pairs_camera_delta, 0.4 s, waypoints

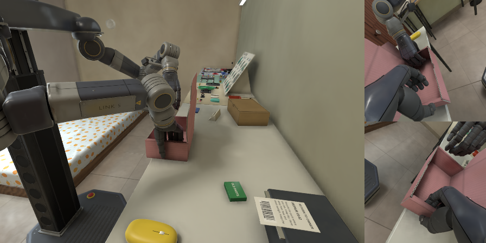R -59 102 585, -4 96 27, 19 -25 95, 6, tips 15 42 123, 21 62 125, 4 64 124, -13 63 121, -28 65 109. L -64 -55 744, -1 91 42, -5 -42 91, 40, tips 15 -19 124, 21 -75 125, 4 -74 125, -12 -75 121, -28 -77 109. Base. Camera 1149, 1 -92 -39

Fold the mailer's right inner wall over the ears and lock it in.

R: position x=+32 y=+3 z=-4 rotation rx=-0.1 ry=-0.5 rz=-0.1 grip=-5 thumb thumb_x=+2 thumb_y=+12 thumb_z=-5 index index_x=+0 index_y=-9 index_z=-3 middle middle_x=+0 middle_y=-1 middle_z=+0 ring ring_x=+0 ring_y=-2 ring_z=+0 little little_x=+0 little_y=+0 little_z=+0 | L: position x=-16 y=-51 z=+76 rotation rx=-0.8 ry=-6.1 rz=-2.6 thumb thumb_x=+0 thumb_y=-1 thumb_z=+0 index index_x=+0 index_y=+0 index_z=+0 ring ring_x=+0 ring_y=-1 ring_z=+0 little little_x=+0 little_y=+0 little_z=+0 | base forward=+0 left=+0 turn_left=+0.0
